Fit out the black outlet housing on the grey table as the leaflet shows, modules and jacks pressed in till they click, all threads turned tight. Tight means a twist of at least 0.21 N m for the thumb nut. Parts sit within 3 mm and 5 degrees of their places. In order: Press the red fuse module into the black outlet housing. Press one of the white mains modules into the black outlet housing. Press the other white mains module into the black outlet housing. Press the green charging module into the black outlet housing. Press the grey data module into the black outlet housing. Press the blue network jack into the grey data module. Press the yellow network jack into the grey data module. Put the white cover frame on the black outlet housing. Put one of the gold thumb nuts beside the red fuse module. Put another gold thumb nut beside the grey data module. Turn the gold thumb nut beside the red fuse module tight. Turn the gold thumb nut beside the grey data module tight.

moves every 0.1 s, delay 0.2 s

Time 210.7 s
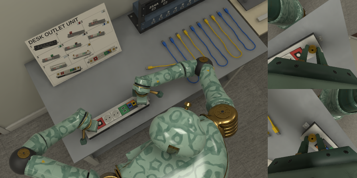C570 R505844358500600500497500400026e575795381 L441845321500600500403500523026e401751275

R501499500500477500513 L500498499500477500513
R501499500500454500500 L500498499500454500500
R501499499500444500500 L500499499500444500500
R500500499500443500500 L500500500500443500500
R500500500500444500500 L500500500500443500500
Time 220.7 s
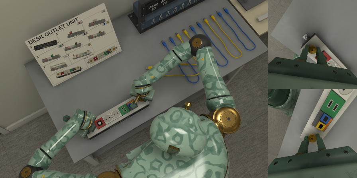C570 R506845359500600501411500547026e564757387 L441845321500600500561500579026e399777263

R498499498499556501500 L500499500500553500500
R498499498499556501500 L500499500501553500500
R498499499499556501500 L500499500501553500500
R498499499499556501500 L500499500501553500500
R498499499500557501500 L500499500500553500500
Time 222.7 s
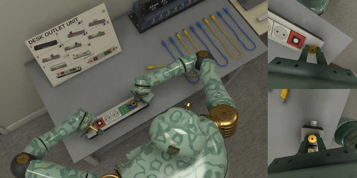C570 R506845358500600500578500437026e573786385 L441845321500600500431500428026e399758271

R500500500500523500500 L500499500501523500500
R500500500499528500500 L500499500500528501500
R501500500500527500500 L500499500500527501500
R501500500500517500500 L500499500500517500500
R501500500500507500500
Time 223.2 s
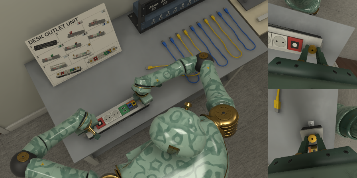C570 R506845358500600500548500412026e574790383 L441845321500600500408500461026e400755273

hold
hold
R501500500500507500500 L500499500500511500500
R501500500500513500500 L500499500501523500500
R501500500500517500500 L500499500501528500500
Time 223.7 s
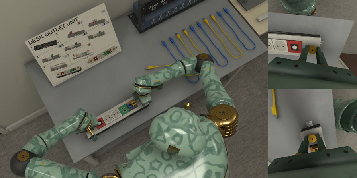C570 R506845358500600500542500409026e574791383 L441845321500600500405500468026e400754273

R501500500500516500500 L500499499500527500500
R501500500500511500500 L500499499500518500500
hold
hold
hold
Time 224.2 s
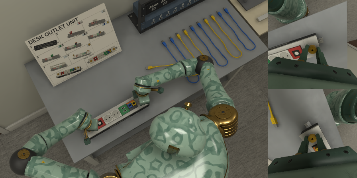C570 R506845358499600500523500403026e575793382 L441845321500600500400500503026e401752274

R500500500500504500500 L500499500500507500500
R500500500500507500500 L500499500500515500500
R500500500500509500500 L500499500500518500500
R500500500500509500500 L500499499500517501500
L500499499500511501500
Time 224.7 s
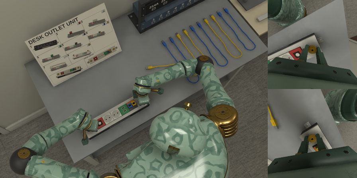C570 R506845358500600500516500401026e575793382 L441845321500600500402500520026e401751275

L500499499500505500500
hold
hold
L500499500500507500500
L500499500500512500500e503489505
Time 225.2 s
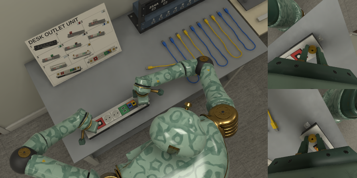C570 R506845358500600500512500401026e575794382 L441845321500600500404500529026e401751275

L500499500500509500500
hold
hold
R500500500500507500500
R500500500500512500500
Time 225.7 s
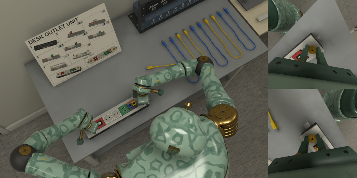C570 R506845358500600500511500401026e575794382 L441845321500600500408500539026e402748277

R500500500500510500500
hold
hold
R500500500500502500515 L500498500500501500515
hold
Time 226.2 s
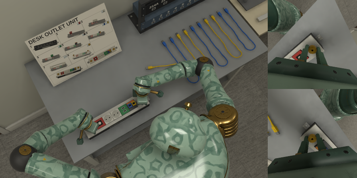C570 R506845358500600500501500400026e575795381 L441845321500600500408500539026e402748277

hold
R501499499
hold
hold
R500497499 L500498499e501495501
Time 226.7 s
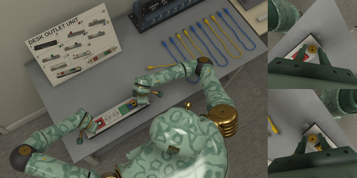C570 R506845358500600500500500400041e575795381 L441845321500600500408500540041e402748277

R500488499e498491504 L500490499e503486501
R500477500e498492503 L501481499e507475502
R504470500e500482507 L502475499e512463504
R510469498500500500513 L501474499500500500520e516458504
R519465498 L501477500500500501500e513467501
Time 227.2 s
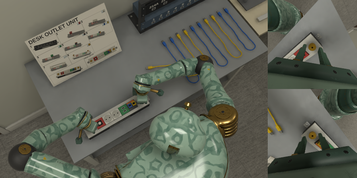C570 R506837358500600500500500400041e575791383 L441839321500600500408500540041e405738278

R527465496 L501487499
R520477497
R508492499
hold
hold
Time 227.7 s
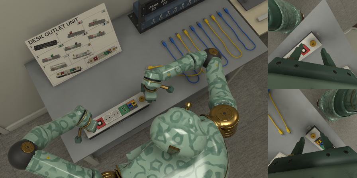C570 R515824357499600500500500400054e581783386 L441832321499600500408499540061e408729278

R502498500500499500517 L498497499500497500510
R504497502500497500500 L495494497500493500500e494502488
R507496504500494500500 L490491496500488500500e490508481
R509494506500492500500 L487489494500484500500e488509475
R511493507500490500500 L485488493500482500500e489509473
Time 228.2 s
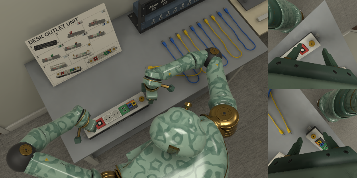C570 R517823358500600500504500400071e583781386 L439830320500600500405500531071e406731273

R512492508500489500500 L483487492500482500500e490510471
R512492508500488500500 L482487492500482500500e491512471
R512492508500488500500 L481487491500481500500e492512470
R512492508500489500500 L480487490500481500500e494512471
R512493508500490500500 L480487489500482500500e496512473
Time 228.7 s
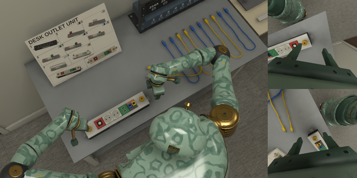C570 R523819362499600500524500403071e591777387 L430824316500600500400500498071e401737258

R510494506500492500500 L480488490500483500500e497513475
R507495504500494500500 L482489491500484501500e498512479
R504497503500496500500 L487493493499489501500e498511486
R503498503500497500500 L492495496499494500500e499507493
R502499501 L497498498500497500500
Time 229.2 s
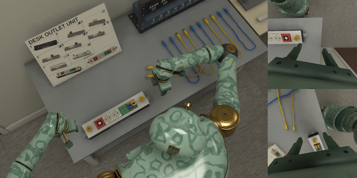C570 R527817365499600499537500407071e596773386 L420818311500600500405500469071e399743245

hold
hold
hold
hold
hold
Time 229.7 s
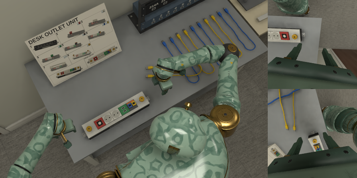C570 R527817366499600499539500408071e597773386 L419818311500600500406500467071e399744244

hold
hold
hold
hold
hold
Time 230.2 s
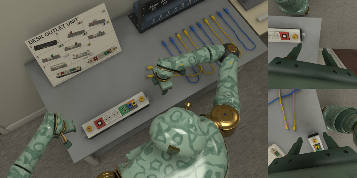C570 R527817366499600499539500408071e597773386 L419818311500600500406500467071e399744244

done
